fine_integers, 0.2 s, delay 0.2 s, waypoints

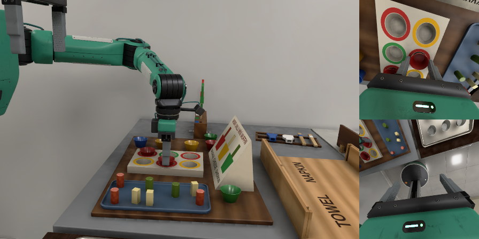R 444 -170 366, 0 0 -100, 0 -100 0, 110. L 610 149 51, 0 0 -100, 18 -98 0, 49. Base. Camera 787 -683 386, -16 95 -25, 98 18 4
44400,-16991,36571,31413,-14,-37,11000,61023,14877,5105,31252,2760,-83,4892,0,0,0

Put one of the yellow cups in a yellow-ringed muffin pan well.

44424,-16945,36553,31413,-14,-18,11000,60975,14848,4916,31194,2754,0,5692,98,-26,0
